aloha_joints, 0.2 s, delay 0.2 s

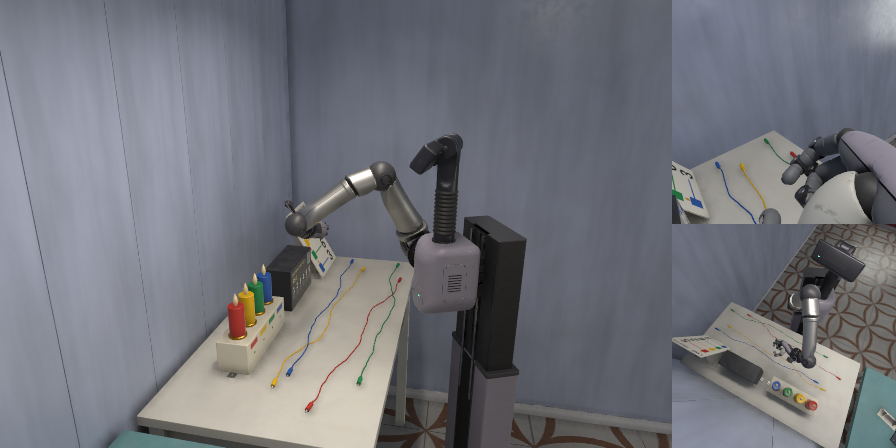R joints 156 -6 3 98 137 102 24, 400 -279 324, 13 -83 -54, -99 -16 0, 14, tips 14 21 90, 15 58 91, 5 37 63, -9 33 56. Torso joints 776. Base. Camera 625 1319 881, -18 -93 -31, -98 19 -1
[2.725, -0.110, 0.059, 1.710, 2.385, 1.787, 0.418, 0.17, 0.014, 0.021, 0.090, 0.015, 0.058, 0.091, 0.005, 0.037, 0.063, -0.009, 0.033, 0.056, 0.776, 0.000, 0.000, 0.000]

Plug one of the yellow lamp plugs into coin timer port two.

[2.735, -0.039, 0.001, 1.801, 2.381, 1.712, 0.460, 0.17, 0.014, 0.021, 0.090, 0.015, 0.058, 0.091, 0.005, 0.037, 0.063, -0.009, 0.033, 0.056, 0.776, 0.000, 0.000, 0.000]
